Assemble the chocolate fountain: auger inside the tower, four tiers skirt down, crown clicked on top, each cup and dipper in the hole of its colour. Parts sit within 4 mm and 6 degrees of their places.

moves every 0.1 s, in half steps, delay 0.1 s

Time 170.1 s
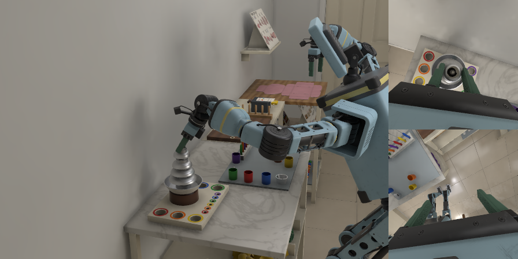C519 R643619790499600500559501580110e709601808 L473656646449585513527502596041e555629587

L500510500
L500510500
hold
hold
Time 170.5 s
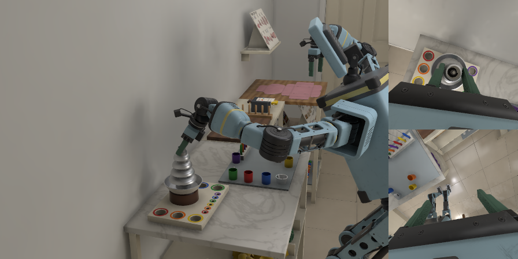C519 R643619790499600500559501580110e709601808 L473659646449585513527502596041e556630587

L500502500500500500524
hold
hold
hold
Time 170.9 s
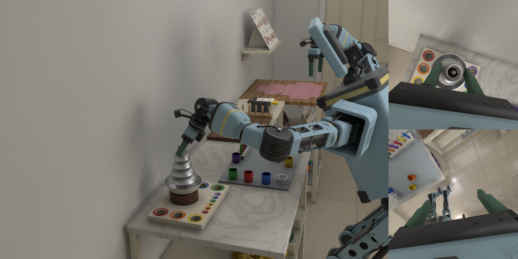C519 R643620790499600500559501580110e709601808 L473660646449585513527502596059e556630587

hold
hold
L527492492
L556488486
L571488488498504501500
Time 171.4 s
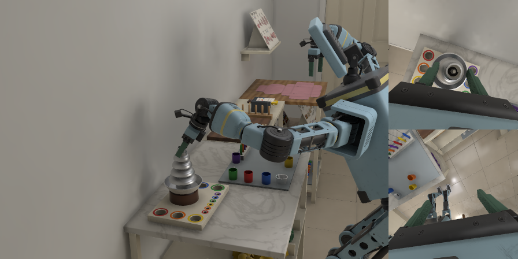C519 R643620790499600500559501580110e709601808 L474660646449585513527502596065e557630585

L576494495498512501500
L566504506499522498500
L555516517499530498500
L551522525498536499500
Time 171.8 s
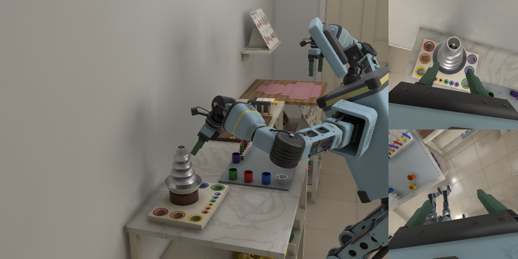C519 R644619790499600500559501580110e709601808 L490658644450585516535502594065e563632576

L551522525498536499500
L555520524497536497500
L555520526498538499500
L553522526498538499500
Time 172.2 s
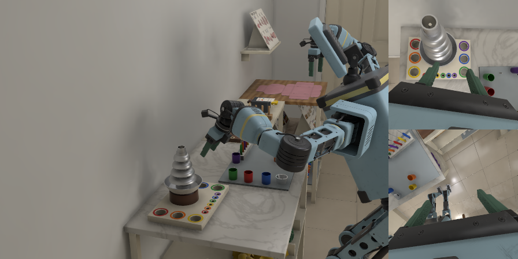C519 R643620790499600500559501580110e709601808 L502662649457586527558504581065e567633572

L553522524498536499500
L553520524499536498500
L555520524499536498500
L554522522498536499500
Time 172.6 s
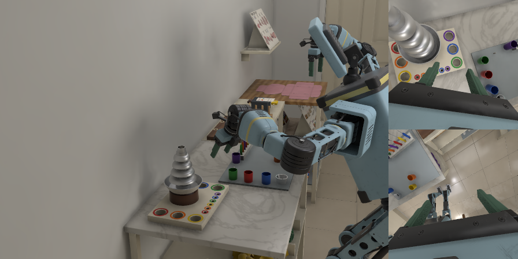C519 R643620790499600500559501580110e709601808 L513667655467587537579504562065e570634569

L555522524498538499500
L555522524498538499500
L554522522498536499500
L554520522498536499500
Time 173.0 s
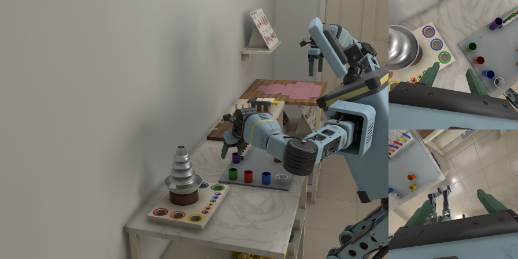C519 R643619790499600500559501580110e709601808 L525672660478588543593505537065e571634568

L554520522499536498500
L554522522499536498500
L556522521498536499500
L556522521498536499500
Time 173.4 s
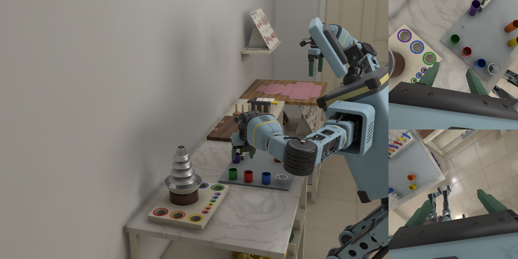C519 R643619790499600500559501580110e709601808 L537676665491589546599504511065e571635568

L556520521498538499500
L554520520498538499500
L554522520498536499500
L554522520498536499500e480498518
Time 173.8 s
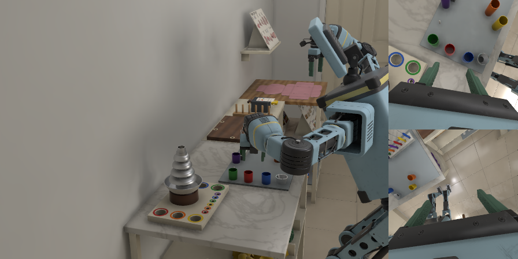C519 R643619790499600500559501580110e709601808 L549681669505590544598503482065e568635571

L556520519498536499500e477498521
L556520519498536499500e476498524
L553522518499536498500e476500526
L553520518499538498500
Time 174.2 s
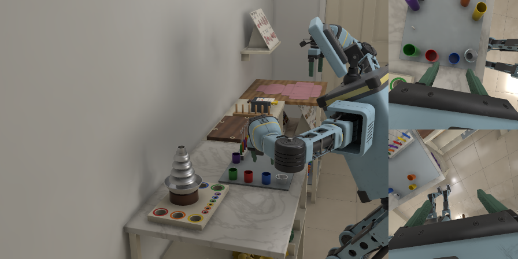C519 R643620790499600500559501580110e709601809 L561686673517590539590502457065e564635575

L553520518498536499500
L553522518498534499500
L546526516498530499500
L536536515499522498500
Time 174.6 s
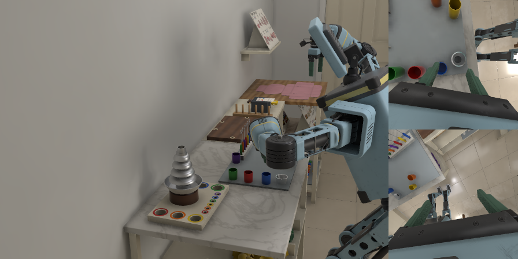C519 R643619790499600500559501580110e709601808 L573690677528591532575501434065e558636583

L524544512500512500500
L512530507
hold
L500500500500500500500
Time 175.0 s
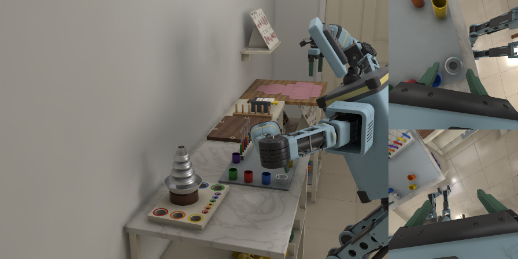C519 R643620790499600500559501580110e709601808 L579698680531591528567500426065e554638588

hold
L501504502
L512526507
L524548512
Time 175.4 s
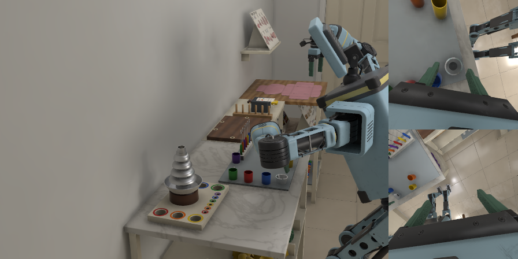C519 R643619790499600500559501580110e709601808 L579699680531591528567500426065e554638588

L517552510
L505542503
L500530500
L500520500
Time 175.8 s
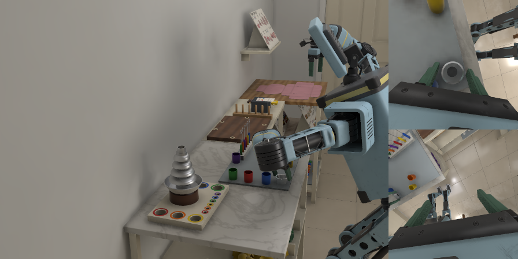C519 R643620790499600500559501580110e709601808 L582709682531591528567500426065e553642592

L500510500
hold
L500500500
hold
L500500500500500500478
hold
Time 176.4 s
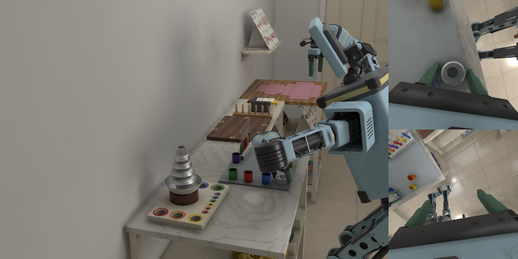C519 R643619790499600500559501580110e709601808 L582711682531591528567500426065e553643592

hold
hold
hold
hold
L500472500500500500490
